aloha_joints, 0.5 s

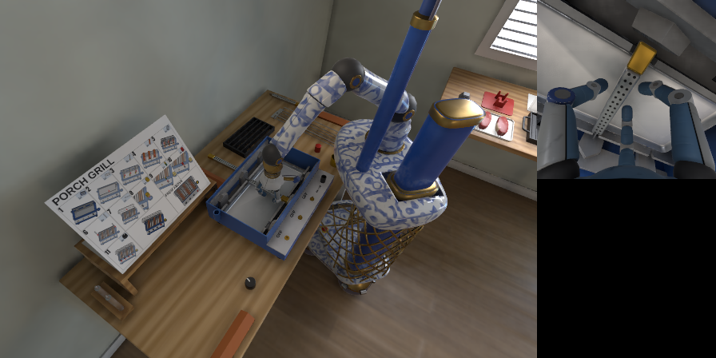R joints -99 50 6 89 -13 45 -21, -36 497 79, 10 -4 -99, -69 72 -9, 46, tips 0 -38 146, 24 14 146, -23 14 146. Torso joints 581. Base. Camera -705 684 1020, 61 -16 -77, -21 -98 3
[-1.733, 0.873, 0.103, 1.557, -0.233, 0.786, -0.363, 0.32, 0.000, -0.038, 0.146, 0.024, 0.014, 0.146, -0.023, 0.014, 0.146, 0.581, 0.000, 0.000, 0.000]

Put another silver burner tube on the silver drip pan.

[-1.733, 0.874, 0.103, 1.556, -0.233, 0.785, -0.363, 0.32, 0.000, -0.032, 0.147, 0.026, 0.015, 0.147, -0.027, 0.016, 0.147, 0.581, 0.000, 0.000, -0.001]
